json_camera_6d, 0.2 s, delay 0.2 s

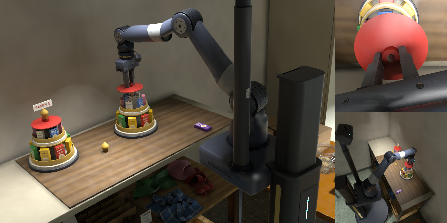R -172 -126 1850, 6 91 42, -54 38 -75, 27. Base. Camera 890, -6 -91 -42
{"arm": {"position": [-0.172, -0.126, 1.850], "rotation": [0.843, 0.176, -0.509, -0.535, 0.381, -0.754], "gripper": 0.027}, "base": [0.000, 0.000, 0.000]}

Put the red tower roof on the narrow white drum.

{"arm": {"position": [-0.164, -0.118, 1.860], "rotation": [0.842, 0.181, -0.508, -0.536, 0.376, -0.756], "gripper": 0.022}, "base": [0.000, 0.000, 0.000]}
